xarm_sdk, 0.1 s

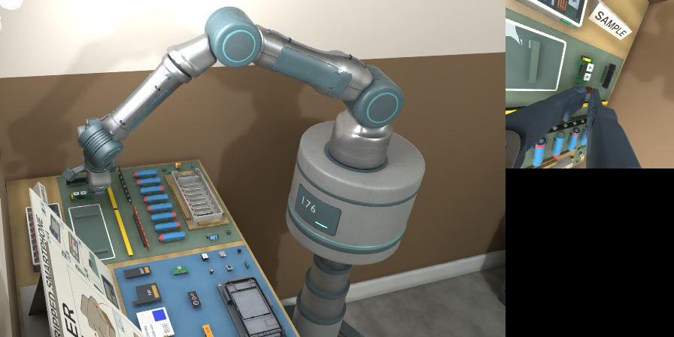R 569 -430 53, -21 -52 -83, -30 -77 56, 7. Base. Camera 1198 658 958, -63 -55 -55, -71 69 13
arm.set_servo_cartesian([568.5, -430.1, 52.6, 146.0, 0.1, -21.6])
arm.set_gripper_position(70)
base.move(0.0, 0.0, 0.0)

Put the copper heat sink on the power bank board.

arm.set_servo_cartesian([567.5, -430.5, 43.4, 146.0, 0.2, -21.6])
arm.set_gripper_position(82)
